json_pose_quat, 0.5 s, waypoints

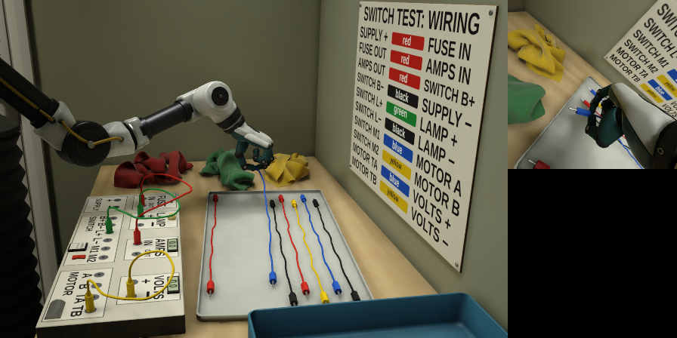R 618 -378 82, 1 0 -100, 84 -54 1, 0, tips 17 37 106, 21 52 108, 7 45 62, -10 43 56, -22 42 51. Base. Camera -254 -1278 503, 66 69 -31, 72 -69 0
{"arm": {"position": [0.618, -0.378, 0.082], "rotation": [0.003, 0.878, 0.478, 0.006], "gripper": 0.000, "thumb": [0.017, 0.037, 0.106], "index": [0.021, 0.052, 0.108], "middle": [0.007, 0.045, 0.062], "ring": [-0.010, 0.043, 0.056], "little": [-0.022, 0.042, 0.051]}, "base": [0.000, 0.000, 0.000]}

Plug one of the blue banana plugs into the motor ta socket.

{"arm": {"position": [0.599, -0.368, 0.199], "rotation": [0.073, 0.859, 0.500, -0.085], "thumb": [0.019, 0.049, 0.100], "index": [0.021, 0.041, 0.101], "middle": [0.007, 0.045, 0.063], "ring": [-0.011, 0.043, 0.055], "little": [-0.021, 0.041, 0.051]}}
